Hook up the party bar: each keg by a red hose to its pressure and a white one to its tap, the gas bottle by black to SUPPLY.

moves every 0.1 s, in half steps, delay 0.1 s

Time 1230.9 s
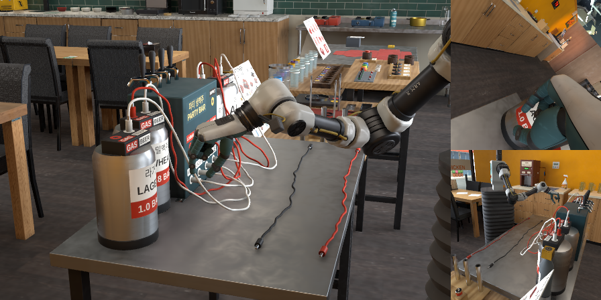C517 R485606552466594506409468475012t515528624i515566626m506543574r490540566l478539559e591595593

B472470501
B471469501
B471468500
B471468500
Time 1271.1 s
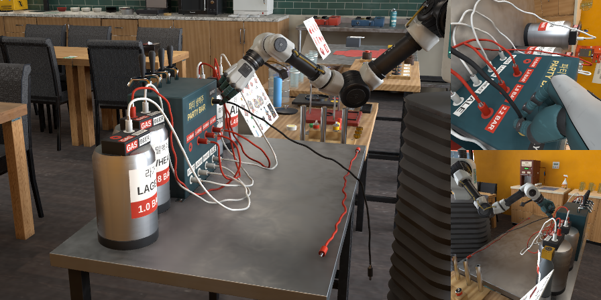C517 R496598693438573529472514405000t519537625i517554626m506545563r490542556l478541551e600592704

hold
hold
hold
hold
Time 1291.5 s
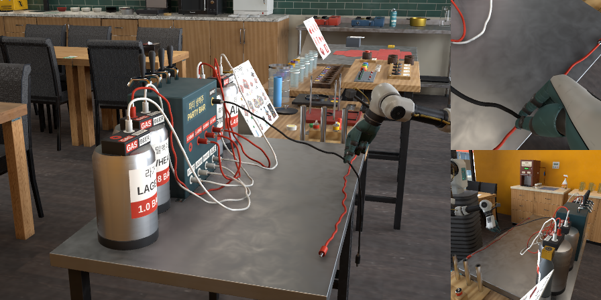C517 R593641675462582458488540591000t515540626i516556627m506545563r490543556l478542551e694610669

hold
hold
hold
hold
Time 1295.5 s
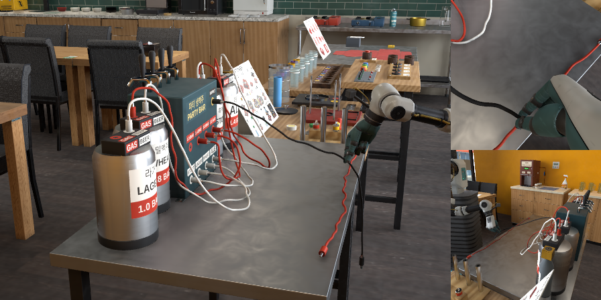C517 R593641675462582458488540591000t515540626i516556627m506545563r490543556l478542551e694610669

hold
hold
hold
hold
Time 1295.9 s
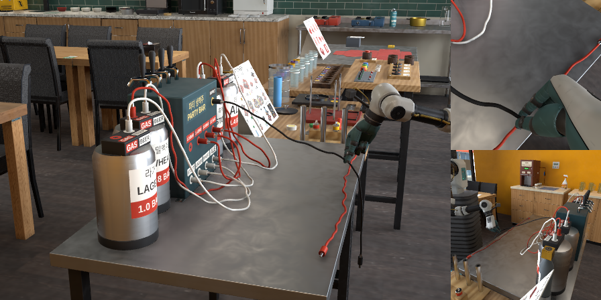C517 R593641675462582458488540591000t515540626i516556627m506545563r490543556l478542551e694610669

hold
hold
hold
R502482499508494497500
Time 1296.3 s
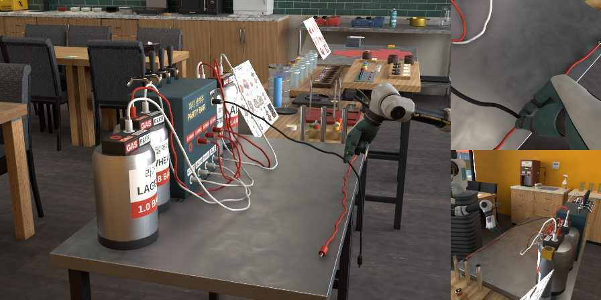C517 R593641675462582458488540591000t515540626i516556627m506545563r490543556l478542551e694610669

R503464501514486496500
R504446502522478493500
R507434503529472493500
R508426502531470496500
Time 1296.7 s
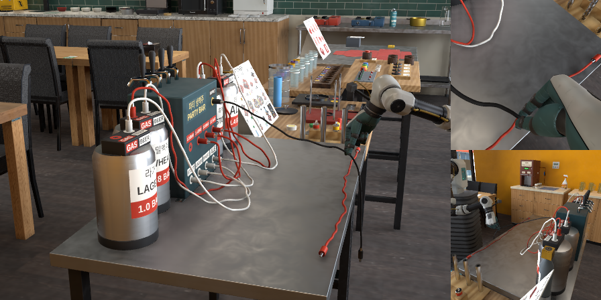C517 R594632677471590466476527593000t515540626i516556627m506545563r490543556l478542551e691609668

R508422502532470498500
R508418502533472499500
R508412502534474501500
R507406503534476504500
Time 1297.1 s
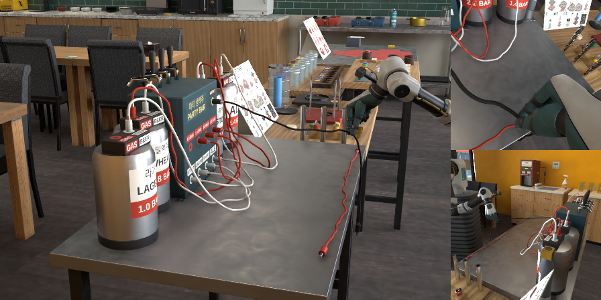C517 R596615678477596484457504590000t515540626i516556627m506545563r490543556l478542551e688609666

R505404504532478505500
R502404503532482505500
R501402504532484508500
R498402504530486509500
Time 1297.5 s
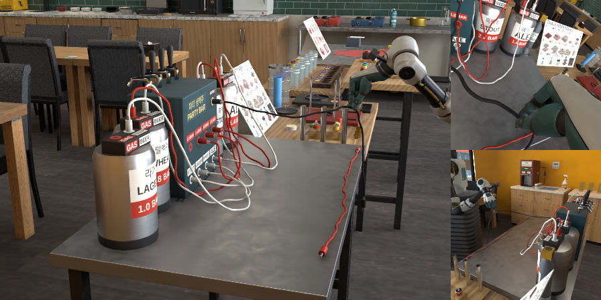C517 R596594680474596504444482581000t515540626i516556627m506545563r490543556l478542551e681607663

R494404506530488509500
R488406511532488508500
R481410518533486509500
R471416525534486508500
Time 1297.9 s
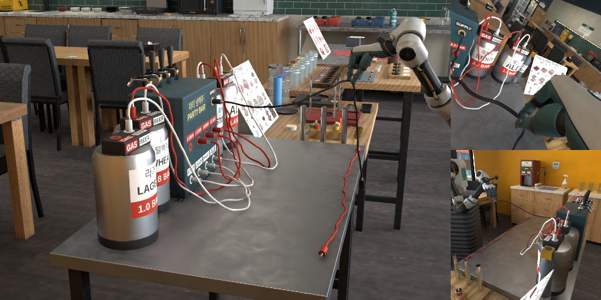C517 R593575684467592523439461569000t515539626i516556627m506545563r490543556l478542551e672604662

R465422533536486507500
R453440541535488505500
R444456550537488504500
R440474555537488502500
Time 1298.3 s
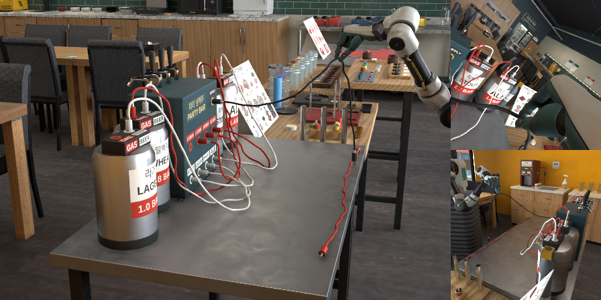C517 R583562694461582543435443550000t515539626i516556627m506545563r490543556l478542551e667598668

R442484553534488501500
R453490541527492501500
R469494528519494499500
R486496512510498501500
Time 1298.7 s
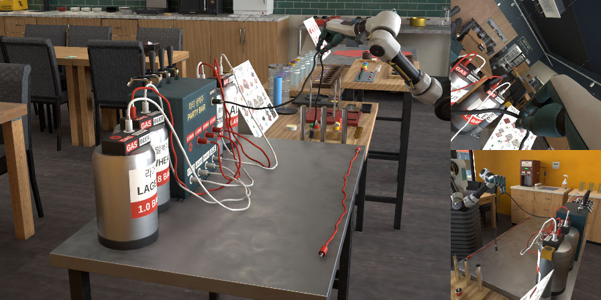C517 R572559704458572556432435533000t515539626i516556627m506545563r490543556l478542551e667595674

R498496501
R502496496501500502500
hold
hold
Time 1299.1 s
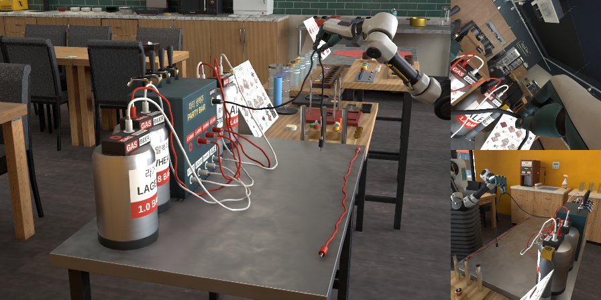C517 R571559705458571557432434532000t515539626i516556627m506545563r490543556l478542551e667595674

hold
hold
hold
hold
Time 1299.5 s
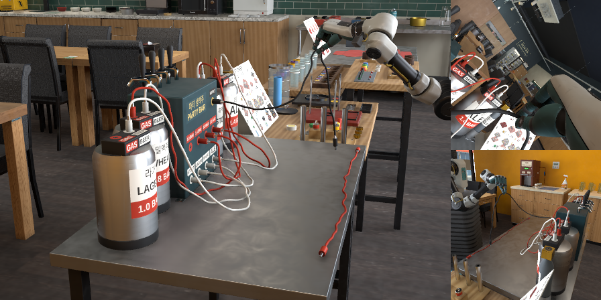C517 R571559705458571557432434532000t515539626i516556627m506545563r490543556l478542551e667595674

hold
hold
hold
hold
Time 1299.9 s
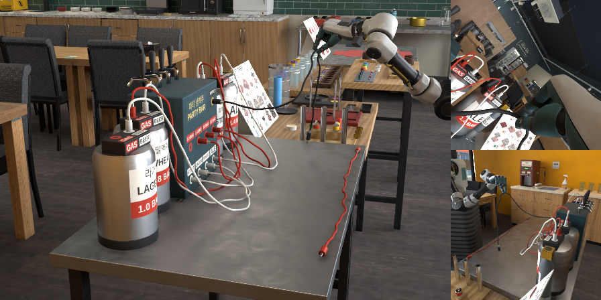C517 R571559705458571557432434532000t515539626i516556627m506545563r490543556l478542551e667595674

hold
hold
hold
hold
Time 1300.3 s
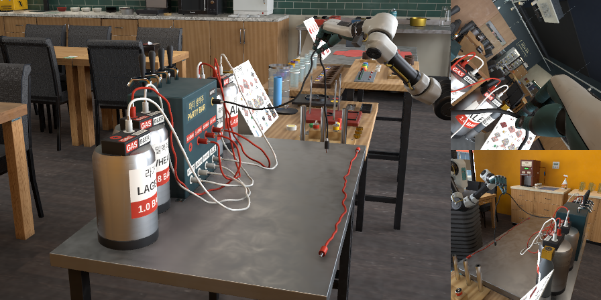C517 R571559705458571557432434532000t515539626i516556627m506545563r490543556l478542551e667595674

hold
hold
hold
hold
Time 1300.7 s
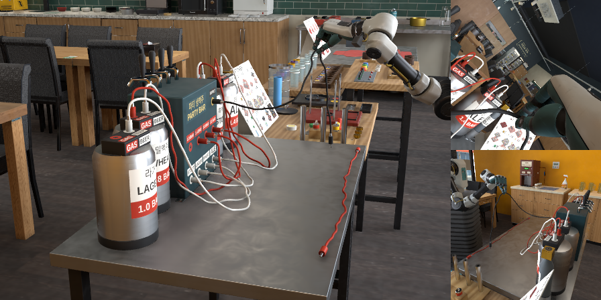C517 R571559705458571557432434532000t515539626i516556627m506545563r490543556l478542551e667595674

hold
hold
hold
hold
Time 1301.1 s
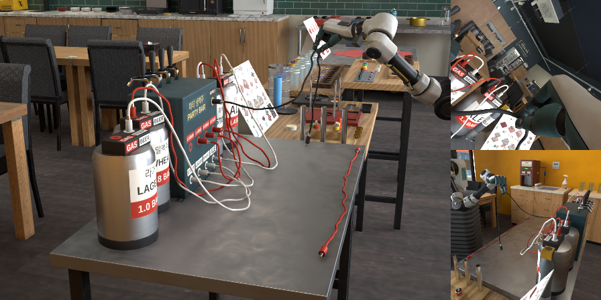C517 R571559705458571557432434532000t515539626i516556627m506545563r490543556l478542551e667595674

hold
hold
hold
hold
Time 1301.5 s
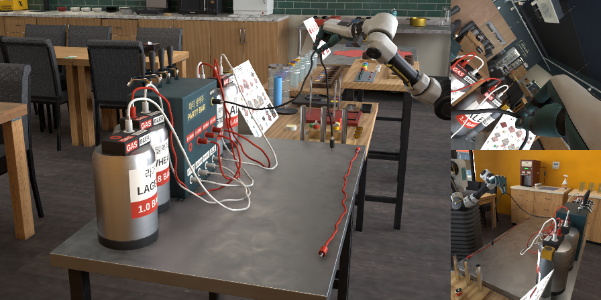C517 R571559705458571557432434532000t515539626i516556627m506545563r490543556l478542551e667595674

hold
hold
hold
hold
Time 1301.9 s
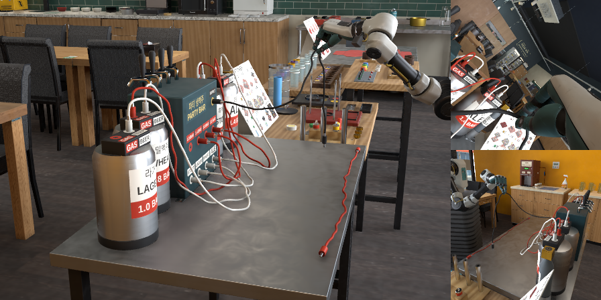C517 R571559705458571557432434532000t515539626i516556627m506545563r490543556l478542551e667595674

hold
hold
hold
hold
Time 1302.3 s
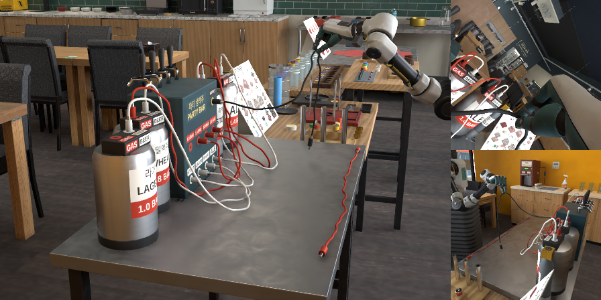C517 R571559705458571557432434532000t515539626i516556627m506545563r490543556l478542551e667595674

hold
hold
hold
hold
